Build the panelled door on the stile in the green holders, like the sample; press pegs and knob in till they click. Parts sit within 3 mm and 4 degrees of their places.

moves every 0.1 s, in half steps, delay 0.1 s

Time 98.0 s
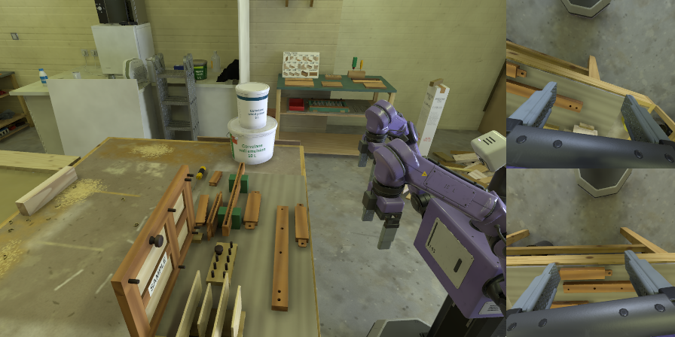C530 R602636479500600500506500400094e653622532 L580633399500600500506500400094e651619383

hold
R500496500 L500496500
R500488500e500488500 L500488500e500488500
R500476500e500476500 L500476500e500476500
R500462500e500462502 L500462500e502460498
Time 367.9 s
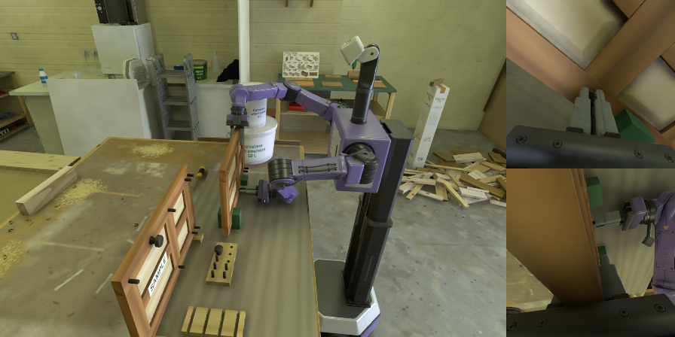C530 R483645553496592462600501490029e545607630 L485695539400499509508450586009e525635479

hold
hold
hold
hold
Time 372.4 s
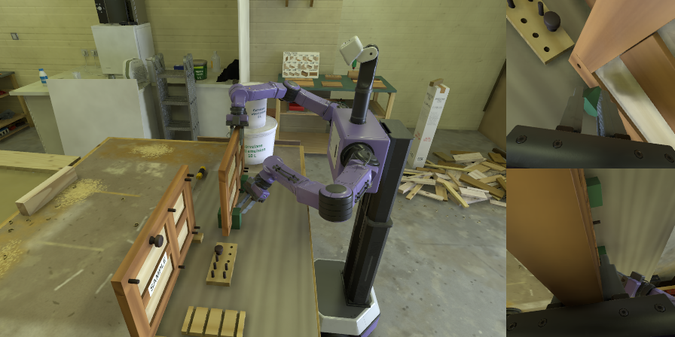C530 R482645553496592462600500490029e545607630 L487683484443581485444476580023e560626422

L488504366507498452500
L486504367511498453500
L479504368513500454500
L472502373515500454500
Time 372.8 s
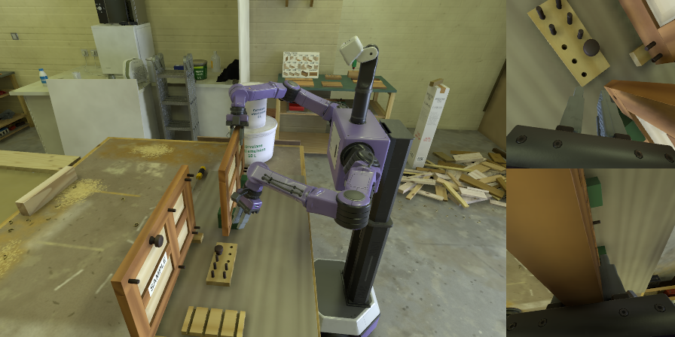C530 R482645553496592462600500490029e545607630 L486683461468594487438489578023e569627417

L463496379516500458500
L459492393517500464500
L463490414513500474500
L473490438507500483500
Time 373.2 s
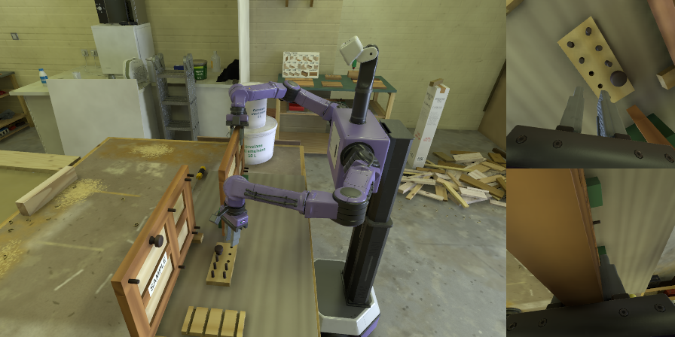C530 R482645553496592462600500490029e545607630 L481683440492600497436498577023e565625419

L482494464
L491498484
hold
hold
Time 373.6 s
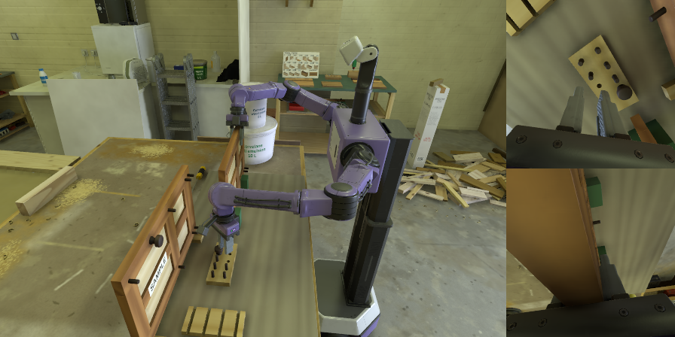C530 R482645553496592462600500490029e545607630 L478681432500600501436499577023e561623422

hold
L494520501
L492538501
L492564499
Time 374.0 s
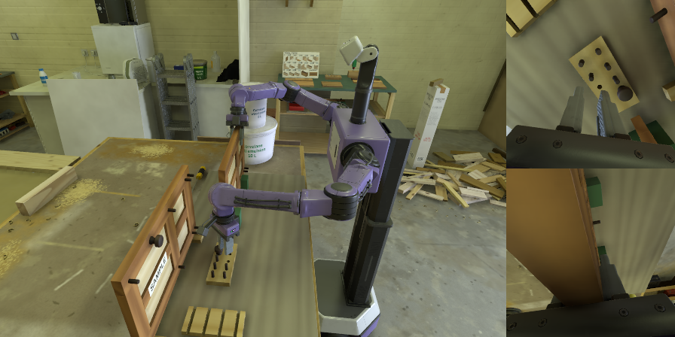C530 R482645553496592462600500490029e545607630 L478683432500600500436500577023e561623422

L492578499
L494584499
L496580501
L496566501
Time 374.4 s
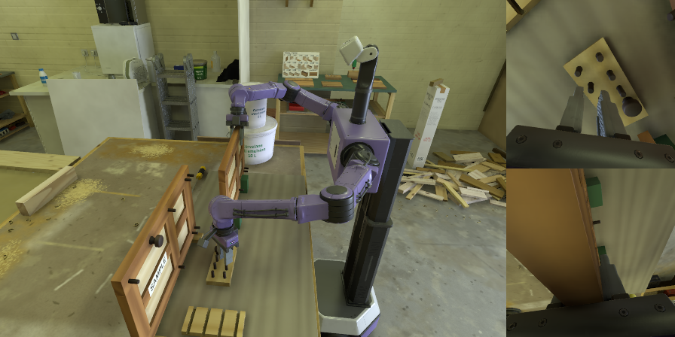C530 R482645553496592462600500490029e545607630 L478695431500600500436500577023e560626422

L498550502498500500500
L496528501
L496514501
Le502508498
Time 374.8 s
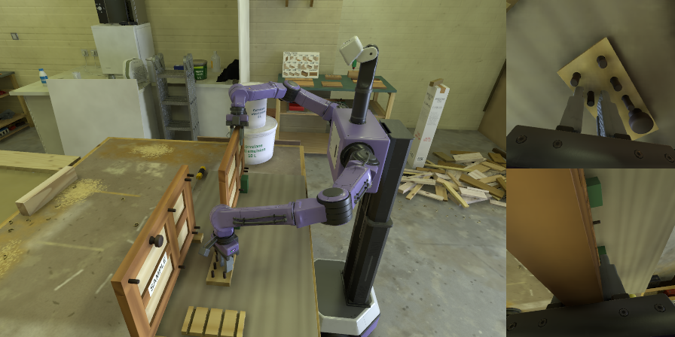C530 R482645553496592462600500490029e545607630 L478702432500600499436501577023e558629423

L496502501500500500477
hold
hold
hold
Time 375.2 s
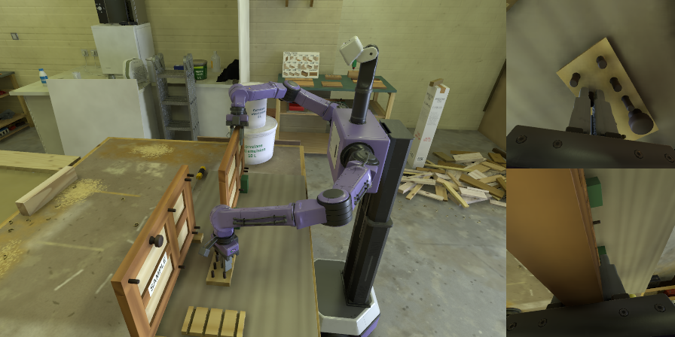C530 R482645553496592462600500490029e545607630 L478703432500600499436500577009e558630423

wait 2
L496482501
L496462501
L496444501
L496438501499502504500
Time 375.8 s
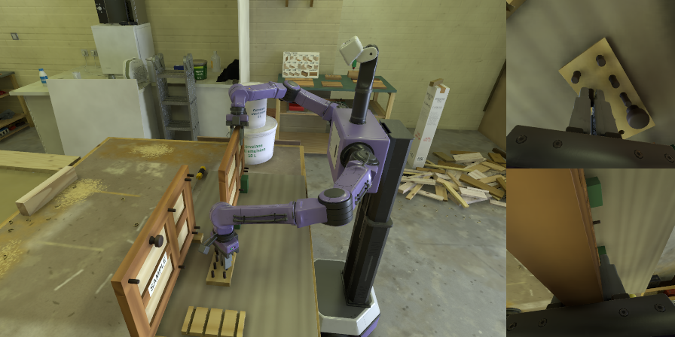C530 R482645553496592462600500490029e545607630 L478699432499600499436500577009e559629422

L494444501496504513500
L491454502489506526500
L489466506485508536500
L488472510482508541500
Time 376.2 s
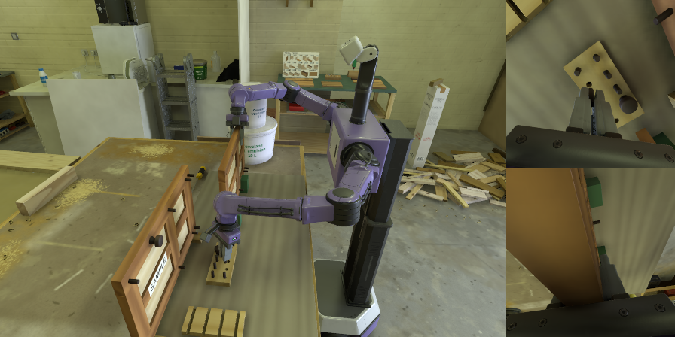C530 R482645553496592462600500490029e545607630 L477689432490599496438497579009e563627420

L490480512482508543500
L493484517484508544500
L494490519486508544500
L498494524485508546500
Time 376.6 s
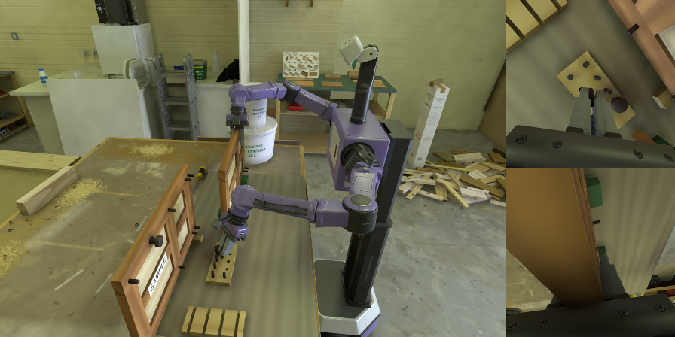C530 R482645553496592462600500490029e545607630 L476685434465593487444490582009e573630416

L501500529485508546500
L502502533487508546500
L505506538490510545500
L509510540490510545500
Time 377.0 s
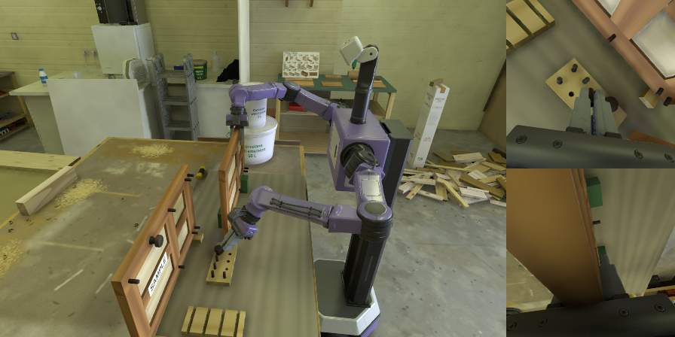C530 R482645553496592462600500490029e545607630 L477685438440578481451483586009e584634413

L512514545492512545500
L515516550491514547500
L518520556494514546500
L522522559494516546500
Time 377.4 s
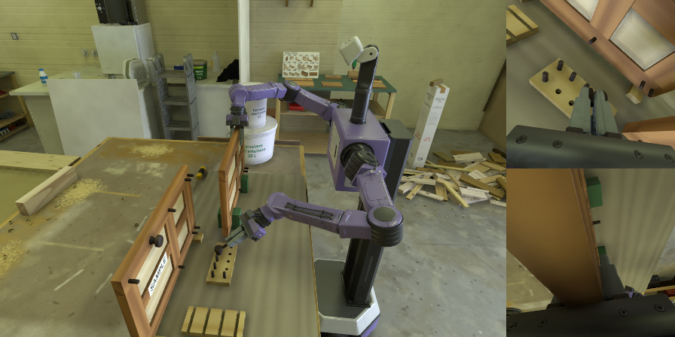C530 R482645553496592462600500490029e545607630 L480687445420558482463476590009e592637412

L523524563496518546500
L526524568496520546500
L529526574494522544500
L533526577494524542500
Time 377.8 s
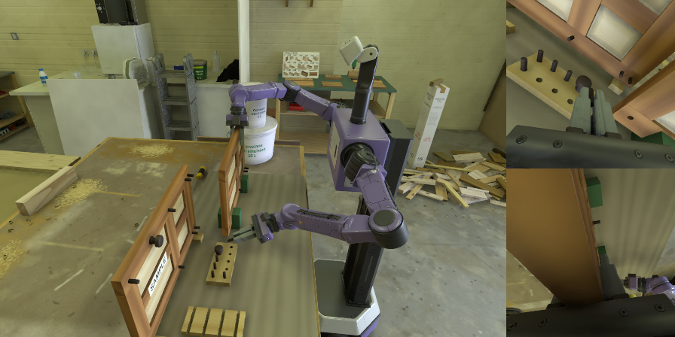C530 R482645553496592462600500490029e545607630 L485691456407534489479471593009e595639412

L534526581494526542500
L532522579494526542500
L520516569493524537500
L506510556494520531500e415498521
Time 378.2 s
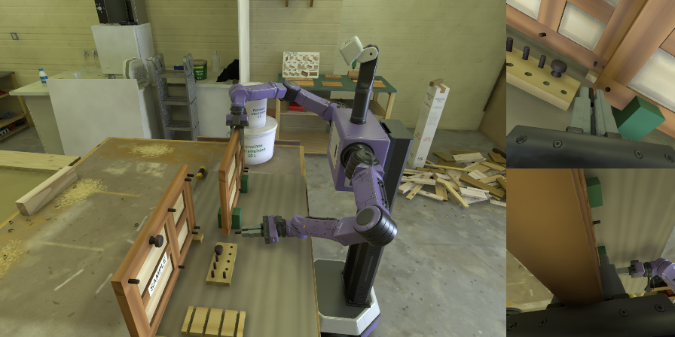C530 R482645553496592462600500490029e545607630 L491695469401511502499472596009e585638413

L481504535496512520500e434500518
L466502520498506510500e450502517
L468502510
L479502504
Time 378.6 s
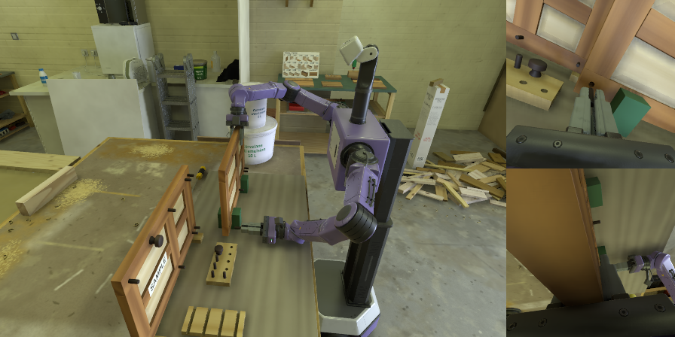C530 R482645553496592462600500490029e545607630 L489695474400499509509475596009e573638416

hold
hold
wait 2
L499500496498502491500
L502496490497502483500
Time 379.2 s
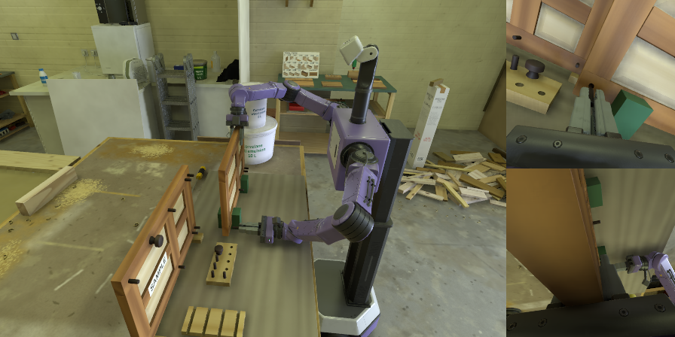C530 R482645553496592462600500490029e545607630 L487695475400499509509475596009e571638417

L501490486495504471500
L498486489495508462500
L494486499497512459500
L492492509499514459500
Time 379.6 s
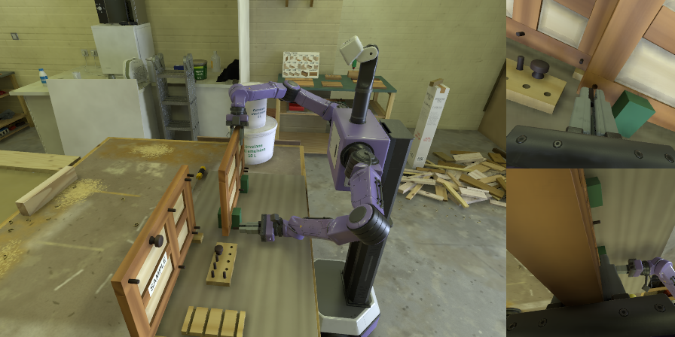C530 R482645553496592462600500490029e545607630 L488694472401513511507476597009e583637413

L491500515502514466500
L492506513501512474500
L492508509
hold
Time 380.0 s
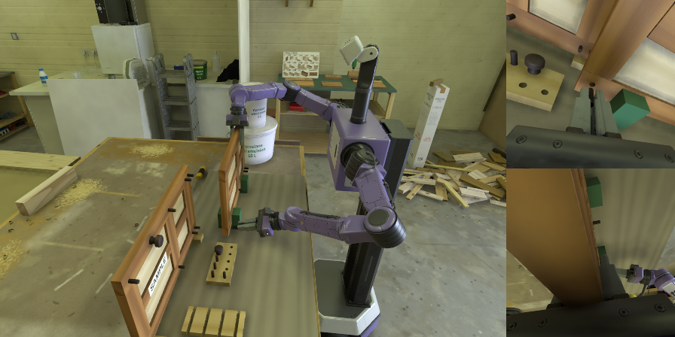C530 R482645553496592462600500490029e545607630 L487693474407533518510475596009e592639412

L495504503501500496500
hold
hold
hold
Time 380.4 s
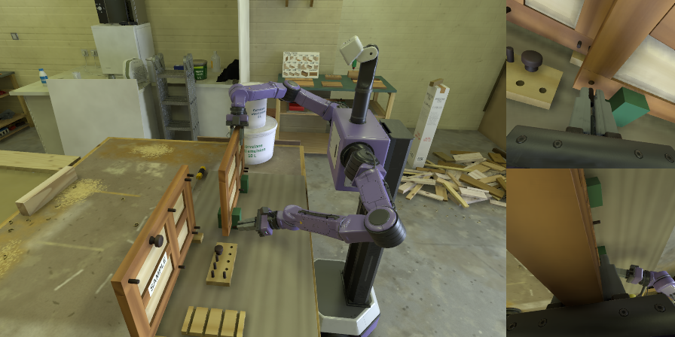C530 R482645553496592462600500490029e545607630 L487693474409536519510474596009e592638412

hold
L488502500500500502500
L482502501499500504500
L477502502
L479502502
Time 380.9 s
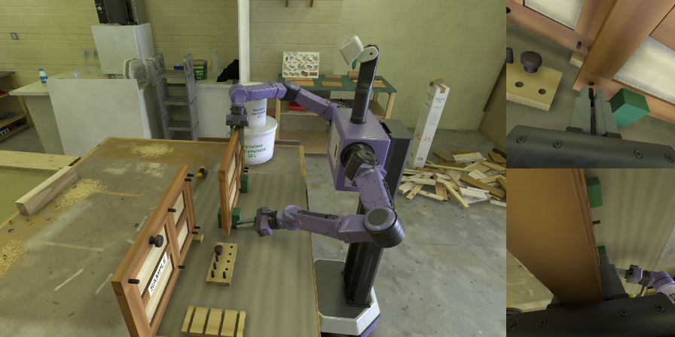C530 R482645553496592462600500490029e545607630 L486693474408535519510474596009e591638412

L481502503
L484502501
hold
L490504500
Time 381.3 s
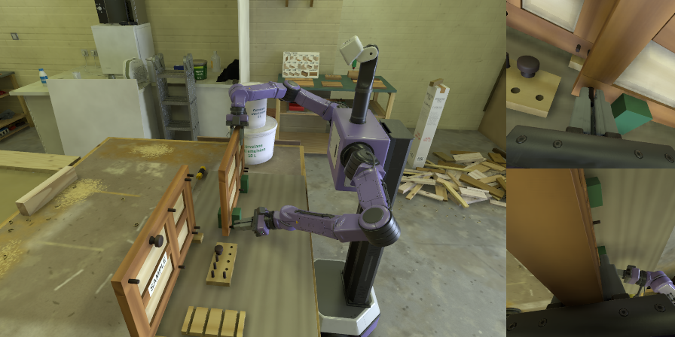C530 R482645553496592462600500490029e545607630 L483693475408535519510474596009e588638412

L494504501
hold
L494504501500498500500
hold
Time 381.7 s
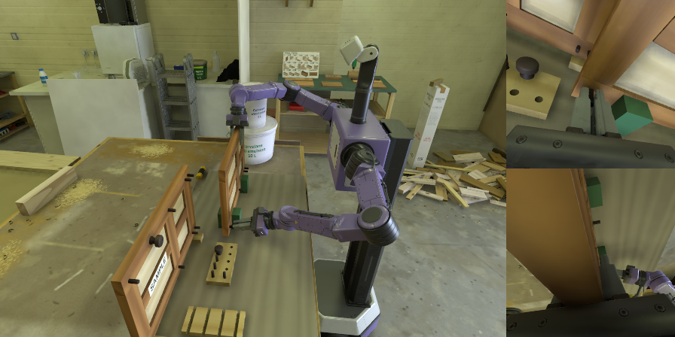C530 R482645553496592462600500490029e545607630 L483693475408534519510474596009e587637412

hold
hold
L492504501
L486504501
L482504501
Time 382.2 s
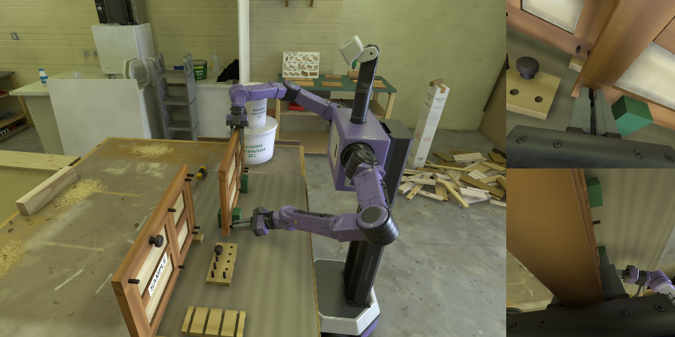C530 R482645553496592462600500490029e545607630 L483693475408534519510474596009e587637412

L479504502
L475504502
R492526499 L471504503
hold
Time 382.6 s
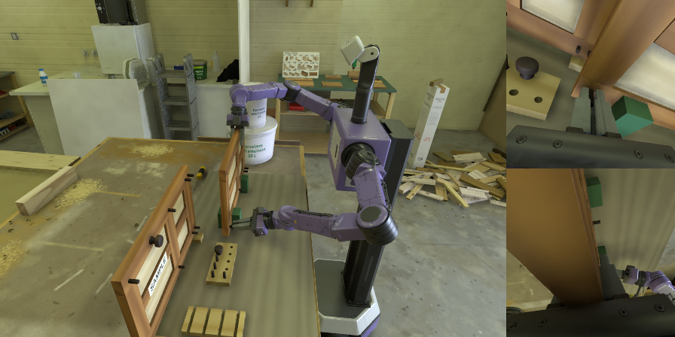C530 R483645553495592462600501490029e545607630 L482693475408534519510474596009e586637413

R492528499
L480502500
L480502500500500500511
hold
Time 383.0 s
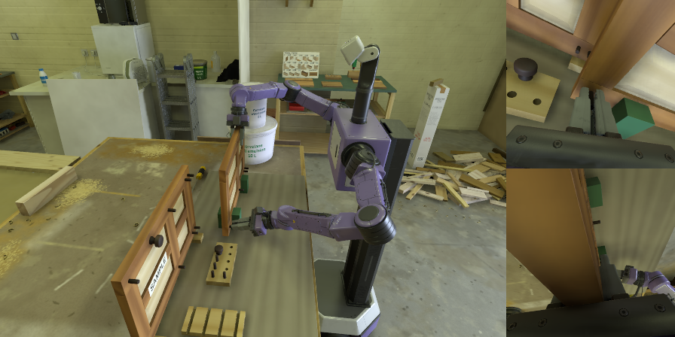C530 R483645553495592462600501490029e545607630 L481693475408535519510474596009e584637413

hold
hold
R496526501 L498502502500500502500
R494524501 L496506501500496512500
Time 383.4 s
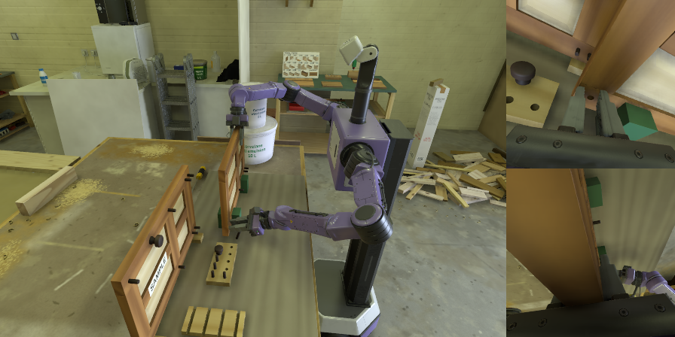C530 R482645553496592462600500490029e545607630 L479693475408534519510474596020e583636413

L496510501502492525500
L497512504502490535500
L499510506503490539500
L501508506505490540500
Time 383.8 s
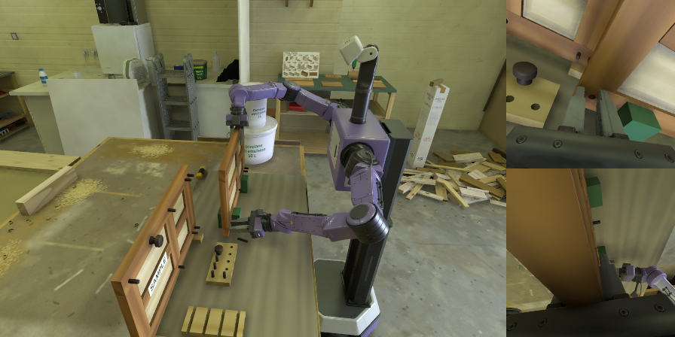C530 R482645553496592462600500490029e545607630 L479694475404524515509475596020e579636414

L501508506505490538500
L499506506503494527500
L497504504
hold
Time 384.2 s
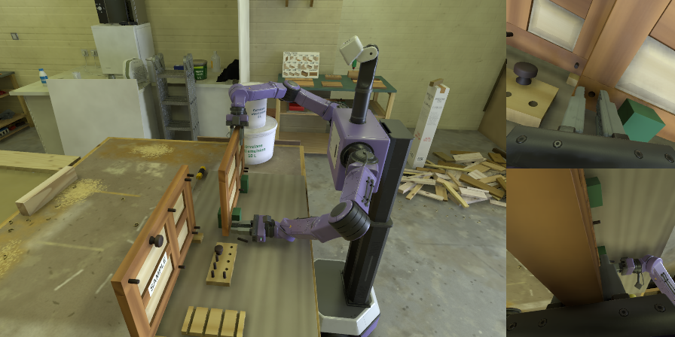C530 R482645553496592462600500490029e545606630 L480695475401502510509474596020e567637418

hold
hold
L496504501500500500480
hold
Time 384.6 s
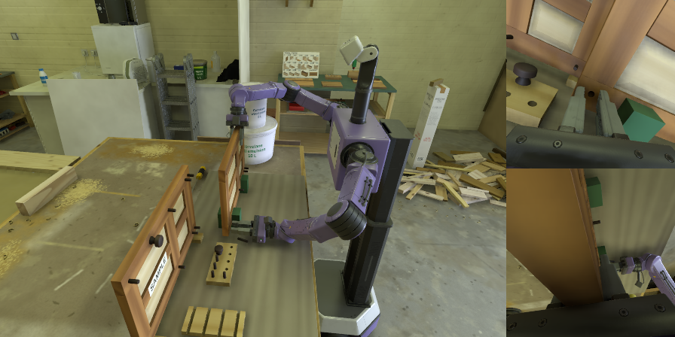C530 R482645553496592462600500490029e545607630 L480695475400500510510475596020e566638419

hold
L496502501
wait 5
L498500502
hold
hold
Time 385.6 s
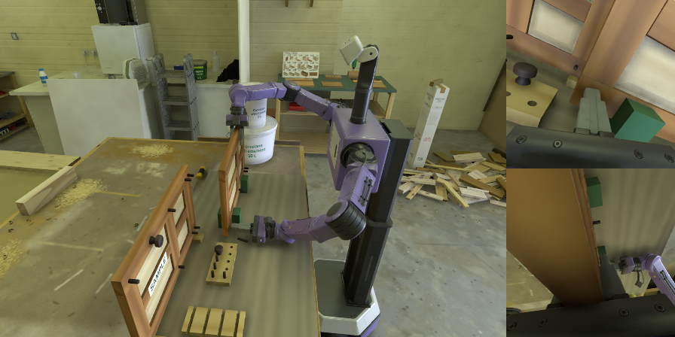C530 R482645553496592462600500490029e545607630 L480695475401500510510475596000e566638419

hold
L513502498
L529502497499500496522
L538496491494502489500
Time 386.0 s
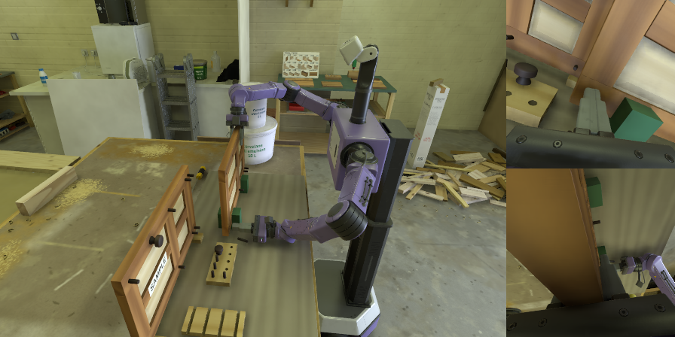C530 R482645553496592462600500490029e545606630 L481695475400500510510475596000e567638418

L537490486489506480500
L534486480485510471500
L534486480482514466500
L536490480480516466500
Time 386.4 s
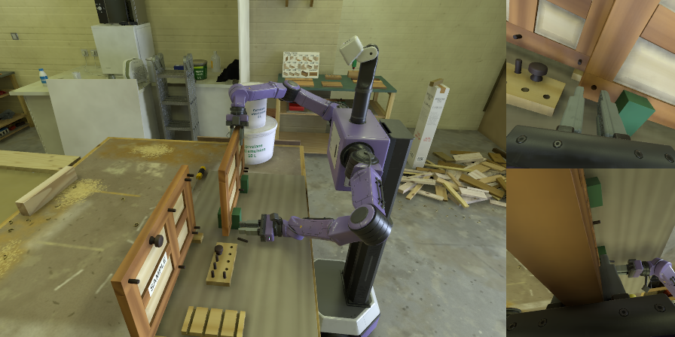C530 R482645553496592462600500490029e545606630 L488693472402513512510480597022e582638413

L538498481480518466500
L540508483478518465500
L541516487478518467500
L542524493478516467500
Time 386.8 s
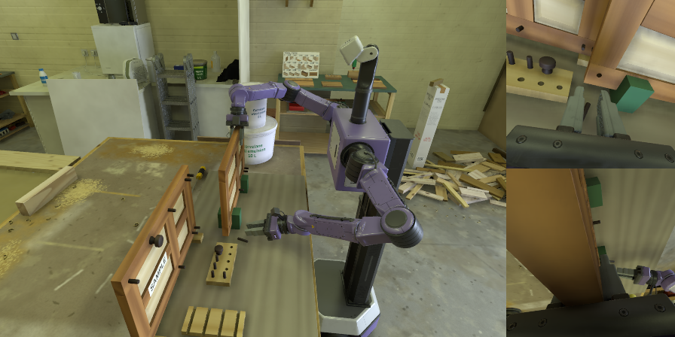C530 R482645553496592462600500490029e545607630 L495693469408534519516490598022e604639412

L541530497479516470500
L536528501482514474500
L530524501487510481500
L518514503492506488500
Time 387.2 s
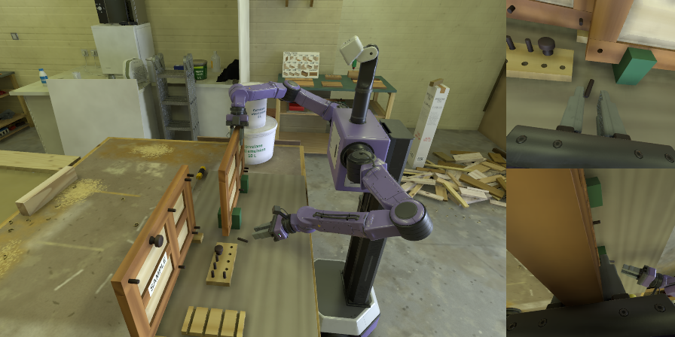C530 R482645553496592462600500490029e545607630 L502697468416549521523497597022e609632413

hold
L498504502
hold
hold
hold
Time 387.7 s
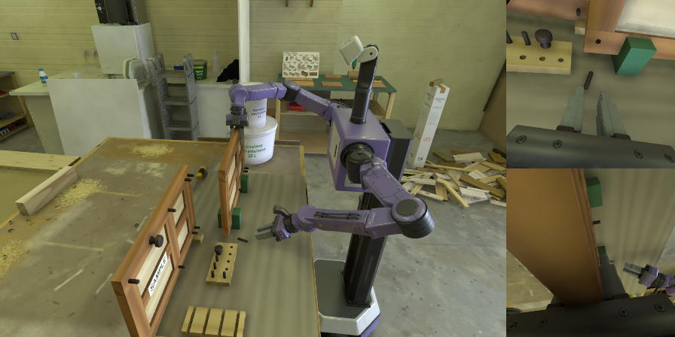C530 R482645553496592462600500490029e545607630 L505698468419554522525500597022e609630413

L480500496493500495500
L463498493488498488500
L445496488480500478500
L440496485477502469500
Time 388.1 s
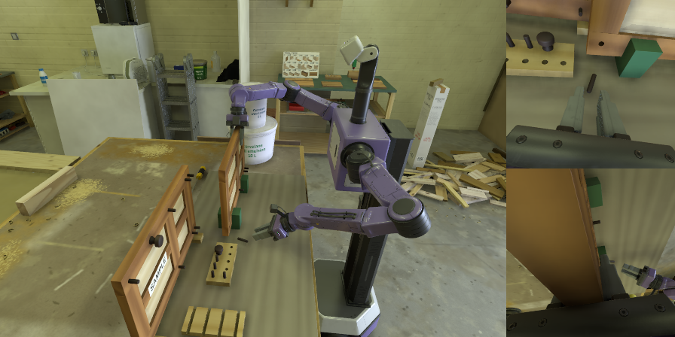C530 R482645553496592462600500490029e545607630 L502698467421558519525503597022e606629412

L448490484479506462500
L466484486483510458500
L495474495490514457500
L517468505497518461500
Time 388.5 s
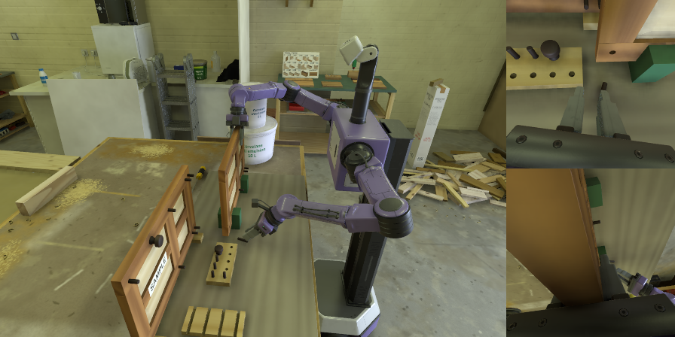C530 R482645553496592462600500490029e545606630 L494696464435575513529509595022e596629412

L528468515504520468500
L527472521506518479500
L515482517506512489500
hold
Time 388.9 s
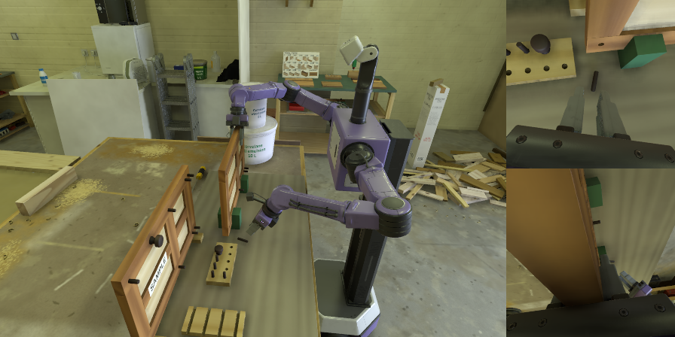C530 R482645553496592462600500490029e545607630 L499690466451585520540502592022e595629412

hold
hold
hold
L489518506500500498500
L480534511
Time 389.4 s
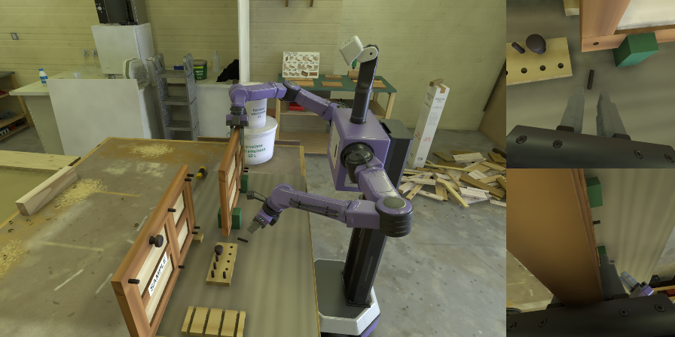C530 R482645553496592462600500490029e545607630 L499689467452585522541500591022e596628412

L468556517
L462568517
L460572519
L462568517
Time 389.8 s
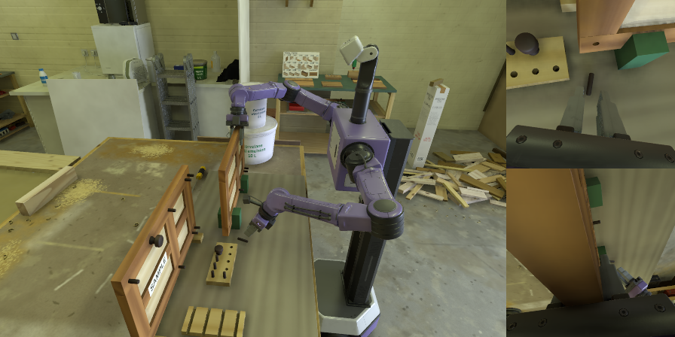C530 R482645553496592462600500490029e545607630 L496697469453585522541500591022e589631412

L469554515
L475542512
L484526507
hold
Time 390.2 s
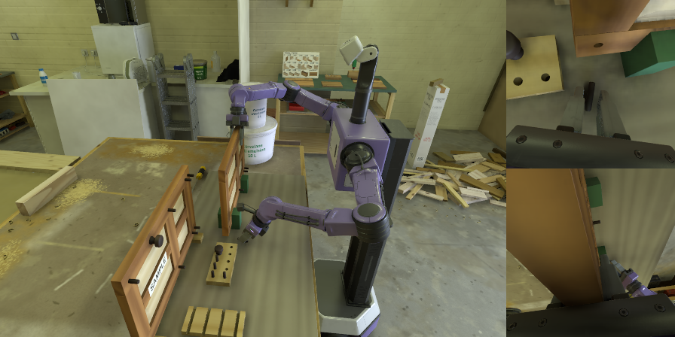C530 R482645553496592462600500490029e545606630 L490706471453585522542499591022e582635413

hold
L496502501498500500478
hold
hold
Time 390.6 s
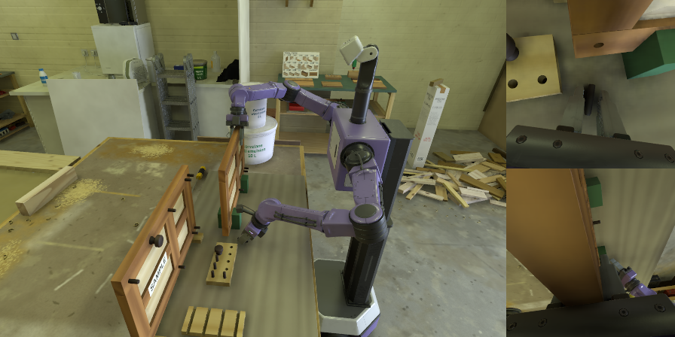C530 R482645553496592462600500490029e545607630 L490708472453585522541500591018e581636414

hold
hold
hold
L503484496
